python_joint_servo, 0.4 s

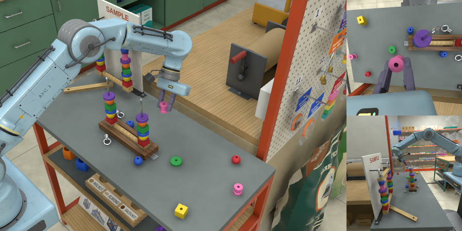R joints 2 53 -12 65 -37 109 -57, 613 -103 202, -48 -11 -87, -20 98 -1, 25. Torso joints 576. Camera -66 -765 963, 57 51 -65, 68 -73 2
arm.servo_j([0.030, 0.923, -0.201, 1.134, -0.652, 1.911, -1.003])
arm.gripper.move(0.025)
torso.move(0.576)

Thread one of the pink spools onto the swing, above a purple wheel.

arm.servo_j([-0.022, 0.802, -0.259, 1.199, -0.620, 2.056, -0.930])
arm.gripper.move(0.000)
torso.move(0.577)
